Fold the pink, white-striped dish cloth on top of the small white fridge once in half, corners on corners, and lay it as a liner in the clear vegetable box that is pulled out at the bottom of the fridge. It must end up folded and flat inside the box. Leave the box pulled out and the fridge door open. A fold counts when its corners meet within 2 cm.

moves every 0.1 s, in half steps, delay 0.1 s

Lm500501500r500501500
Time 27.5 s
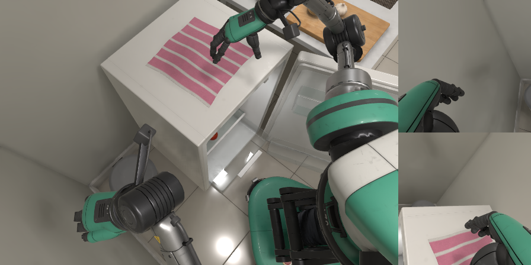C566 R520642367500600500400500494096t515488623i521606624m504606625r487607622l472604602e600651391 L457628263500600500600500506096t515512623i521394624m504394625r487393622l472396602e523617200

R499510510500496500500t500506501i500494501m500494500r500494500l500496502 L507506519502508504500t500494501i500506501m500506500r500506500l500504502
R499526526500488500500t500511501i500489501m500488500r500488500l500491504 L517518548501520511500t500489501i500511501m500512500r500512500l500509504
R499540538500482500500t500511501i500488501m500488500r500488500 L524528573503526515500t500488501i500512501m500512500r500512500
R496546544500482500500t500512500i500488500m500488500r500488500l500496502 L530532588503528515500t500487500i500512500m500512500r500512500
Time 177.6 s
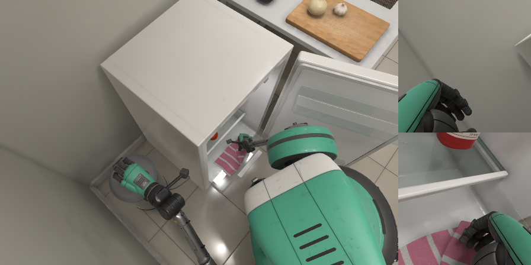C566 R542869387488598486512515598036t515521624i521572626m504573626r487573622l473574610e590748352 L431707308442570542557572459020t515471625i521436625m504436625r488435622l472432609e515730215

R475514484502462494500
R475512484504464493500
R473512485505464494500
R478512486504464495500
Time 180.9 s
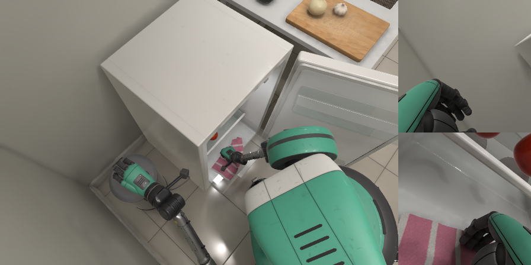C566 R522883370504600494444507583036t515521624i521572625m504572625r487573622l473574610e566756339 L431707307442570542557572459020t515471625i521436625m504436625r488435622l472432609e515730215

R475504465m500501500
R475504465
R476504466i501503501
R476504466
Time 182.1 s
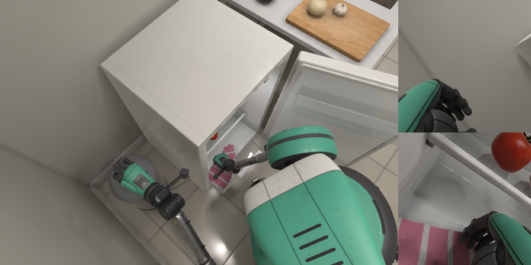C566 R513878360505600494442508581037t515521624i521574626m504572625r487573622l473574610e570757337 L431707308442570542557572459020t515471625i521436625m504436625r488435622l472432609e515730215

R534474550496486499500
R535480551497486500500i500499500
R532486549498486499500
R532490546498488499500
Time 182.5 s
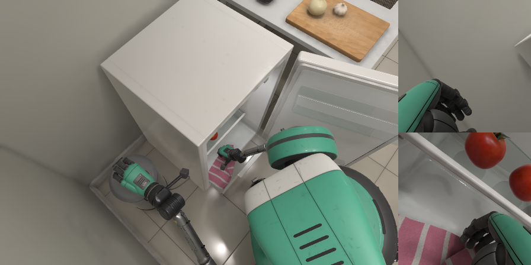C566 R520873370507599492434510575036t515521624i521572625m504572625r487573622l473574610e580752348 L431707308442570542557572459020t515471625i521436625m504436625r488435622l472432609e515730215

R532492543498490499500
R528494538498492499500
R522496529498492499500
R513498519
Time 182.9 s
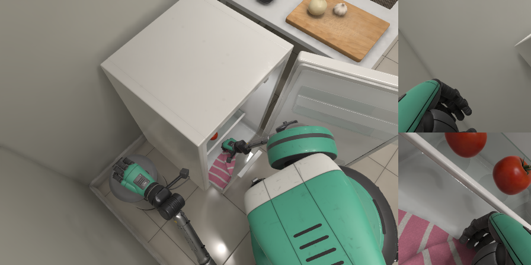C566 R526871379508599492429512569036t515521624i521572625m504572625r487573622l473574610e583749354 L431707308442570542557572459020t515471625i521436625m504436625r488435622l472432609e515730215

hold
hold
hold
R492506491508492499500
R483514483517486499500
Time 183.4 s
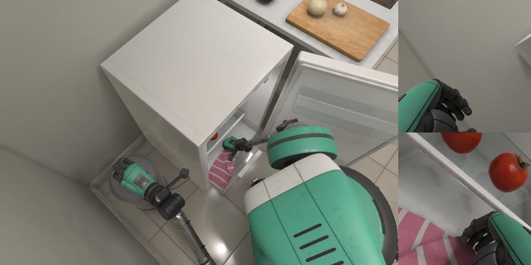C566 R528871380509599492428512568036t515521624i521572625m504572625r487573622l473574610e583748356 L431707308442570542557572459020t515471625i521436625m504436625r488435622l472432609e515730215

R477520478523484498500
R477522478524482497500e470528448
R480522480520482498500e463522460
R483522483514482499500e458516472
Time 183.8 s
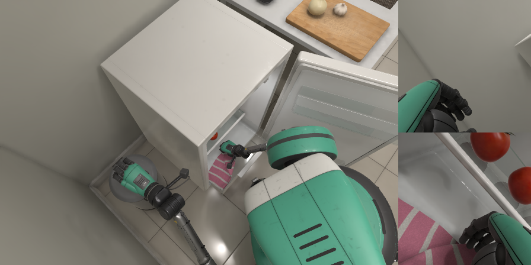C566 R523875377510599508421504561036t515521624i521572625m504572625r487573622l473574610e579753346 L431707308442570542557572459020t515471625i521436625m504436625r488435622l472432609e515730215

R489524488505484497500e455510485
R494524498498484493500
R499524502492486493500
R502518507491490492500t500502500i500497500m500497500r500497500l500498500
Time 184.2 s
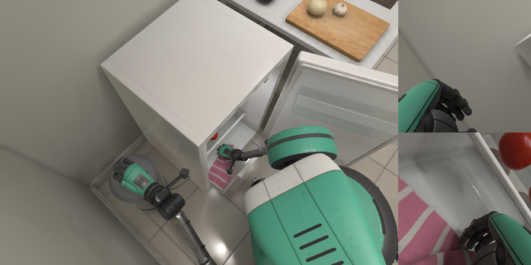C566 R521880375511598514414503550036t515521624i521572625m504572625r487573622l473574610e569756342 L431708308442570542557572459020t515471625i521436625m504436625r488435622l472432609e515730215

R511508509494500498500t500505500i500495500m500495500r500495500l500496500
R515502505496510505500i500495500m500495500r500495500
R518502497496514507500t500504500i500496500m500495500r500495500l500496500
R517502496498514509500t500504500i500496500m500495500r500495500l500495500
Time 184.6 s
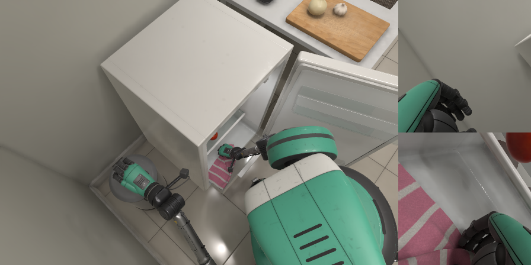C566 R522883375512599509413506549027t515525624i521567625m504568625r487569622l473571610e562755342 L431707308442570542557572459020t515471625i521436625m504436625r488435622l472432609e515730215

R514502496499510507500t500504500i500496500m500495500r500495500l500495500
R511502496499508504500t500504500i500496500m500495500r500494500l500494500
R508502497499508504500t500504500i500496500m500495500r500494500l500494500
R510502495499508504500t500504500i500496500m500495500r500494500l500494500
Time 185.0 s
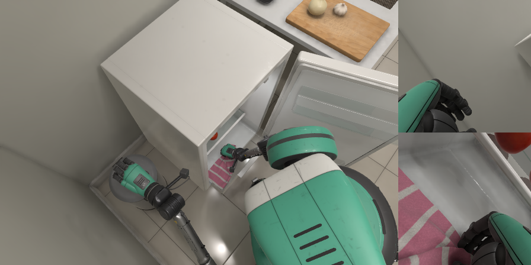C566 R524883375507599507417502556017t515530624i521562625m504562625r487562622l472565610e564756342 L431707308442570542557572459020t515471625i521436625m504436625r488435622l472432609e515730215

R508502494499506504500t500504500i500496500m500495500r500494500l500494500
R508502494500506503500t500504500i500496500m500495500r500494500l500494500
R508502494t500504500i500496500m500495500r500494500l500494500
R509502492t500504500i500495500m500494500r500494499l500494499
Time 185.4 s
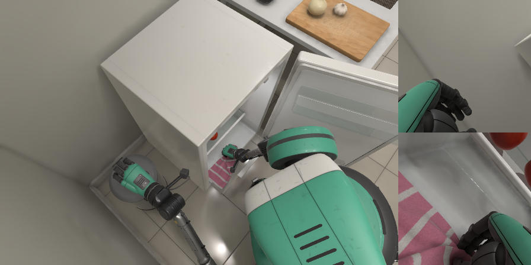C566 R526883374505600507420500560007t515534624i521558625m504556626r487555622l472557610e564756341 L431707308442570542557572459020t515471625i521436625m504436625r488435622l472432609e515730215

Rt500504500i500495500m500494499r500494499l500494499
R508502494t500504500i500494500m500493499
Rt499500500i500493499m501497499
Rt500502499i500493498m501497498
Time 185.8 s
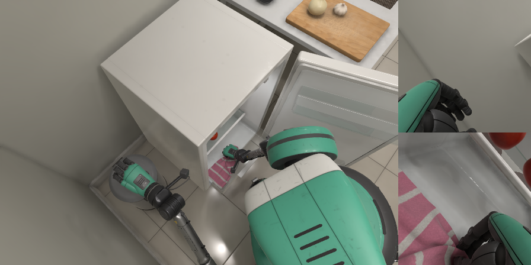C566 R526883374505600507420500560002t515536625i521555627m503552627r487548621l472550609e566756342 L431707308442570542557572459020t515471625i521436625m504436625r488435622l472432609e515730215

Rt502520493i499488495m501492496
R504502493t504536484i498480491m501488494
R506498490496504502500t507546473i497474486m501484491
R505488491495508503500
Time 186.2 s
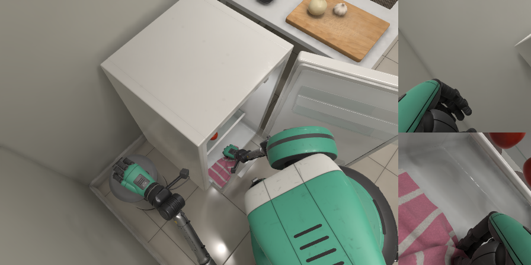C566 R527883374505600507420500560000t515537625i521552626m504552626r487547621l472549609e567756342 L431707308442570542557572459020t515471625i521436625m504436625r488435622l472432609e515730215

R504476495493510505500
R506468500495512506500m500484491
R510466501495514506500
R510470501495514506500e551490496
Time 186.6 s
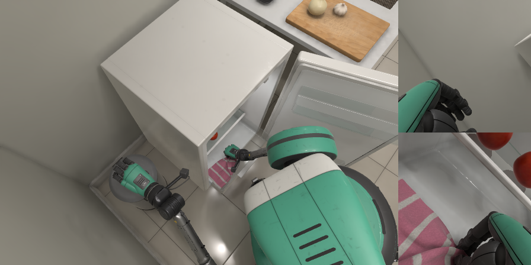C566 R528879373503600502424500566000t515538624i521552626m505552626r487547621l472549609e579754343 L431707308442570542557572459020t515471625i521436625m504436625r488435622l472432609e515730215

R506482500496510505500
hold
hold
hold
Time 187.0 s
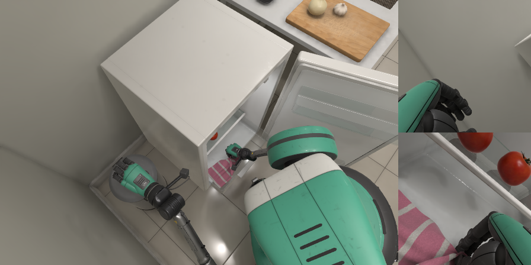C566 R529875373500600500429500571000t515538624i521552626m505552626r487547621l472549609e586753343 L431707308442570542557572459020t515471625i521436625m504436625r488435622l472432609e515730215

hold
R496510499503494500500
R490520497505488497500
R488524495505488494500
R490524499505488494500
